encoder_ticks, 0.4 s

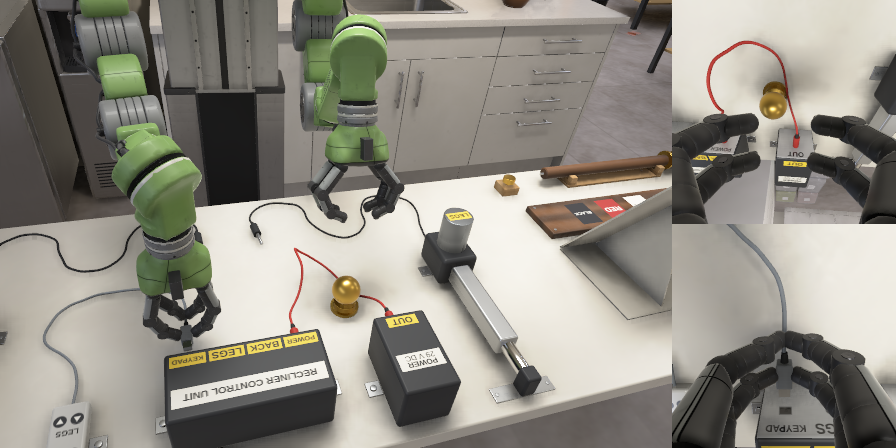R joints -15 20 27 66 118 150 36, 561 -69 60, -1 0 -100, -13 99 0, 0, tips 19 -4 147, 18 6 147, -18 13 146, -18 -13 145. L joints 0 -20 52 105 105 165 22, 458 198 151, 32 0 -95, -12 99 -4, 40, tips 18 28 131, 18 -28 131, -18 -28 131, -18 28 131. Torso joints 747. Base. Camera 1061 25 630, -76 18 -62, 18 98 7
1878,2274,2356,2797,3395,3753,2459,0,19,-4,147,18,6,147,-18,13,146,-18,-13,145,2050,1821,2637,3244,3240,3926,2295,40,18,28,131,18,-28,131,-18,-28,131,-18,28,131,747,0,0,2048

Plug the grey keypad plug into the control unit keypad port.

1880,2323,2318,2769,3421,3724,2486,0,18,26,128,18,-33,119,-18,-23,123,-18,23,124,2050,1822,2637,3243,3241,3926,2295,40,18,28,131,18,-28,131,-18,-28,131,-18,28,130,747,0,0,2048
